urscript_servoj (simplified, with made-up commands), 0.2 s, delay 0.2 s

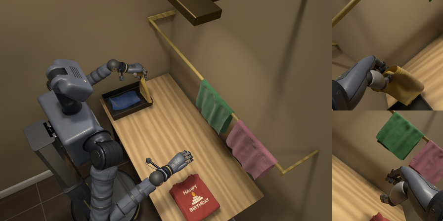R joints -34 23 16 130 31 -22 -2, 432 -324 1022, 64 5 -77, 77 5 64, 45, tips 15 17 124, 21 77 125, 4 77 126, -13 77 122, -28 80 110. L joints 11 35 -4 120 38 -64 5, 552 250 1087, 35 -12 -93, -88 29 -37, 0, tips 16 -42 122, 21 -58 125, 4 -57 124, -13 -54 122, -28 -55 109. Torso joints 835. Base. Camera -33 -696 2248, 38 45 -81, 80 -60 4
right: servoj([-0.5853, 0.4055, 0.2859, 2.2657, 0.5381, -0.3833, -0.0369])
right: rq_move(136)
right: set_thumb([0.015, 0.017, 0.124])
right: set_index([0.021, 0.077, 0.125])
right: set_middle([0.004, 0.077, 0.126])
right: set_ring([-0.013, 0.077, 0.122])
right: set_little([-0.028, 0.080, 0.110])
left: servoj([0.2005, 0.6113, -0.0700, 2.0963, 0.6657, -1.1149, 0.0899])
left: rq_move(254)
left: set_thumb([0.016, -0.042, 0.122])
left: set_index([0.021, -0.058, 0.125])
left: set_middle([0.004, -0.057, 0.124])
left: set_ring([-0.013, -0.054, 0.122])
left: set_little([-0.028, -0.055, 0.109])
set_torso([0.835])
set_base([0.000, 0.000, 0.0000])

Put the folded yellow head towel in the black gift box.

right: rq_move(135)
right: set_ring([-0.013, 0.076, 0.122])
left: servoj([0.1958, 0.6993, -0.0193, 1.9702, 0.8675, -1.0222, -0.0677])
left: rq_move(255)
left: set_thumb([0.017, -0.052, 0.118])
left: set_index([0.020, -0.050, 0.122])
left: set_middle([0.004, -0.054, 0.123])
left: set_ring([-0.013, -0.053, 0.122])
set_base([0.000, 0.000, -0.0002])
